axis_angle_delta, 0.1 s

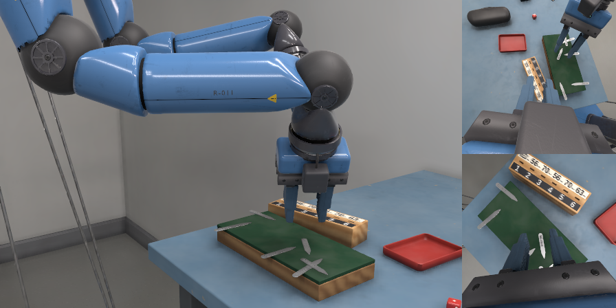R 521 -140 931, 0 42 -91, 100 1 0, 37. L 552 22 1030, 19 -66 -73, -96 -27 0, 20. Camera 419 -850 1197, -1 97 -24, 100 1 -1

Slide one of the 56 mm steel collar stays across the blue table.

right position: 0.1 -0.1 -1.2; rotation: -0.11 0.57 -0.81 0.1; gripper: 1.8
left position: 0.0 0.0 0.0; rotation: 0.42 -0.37 -0.83 0.1
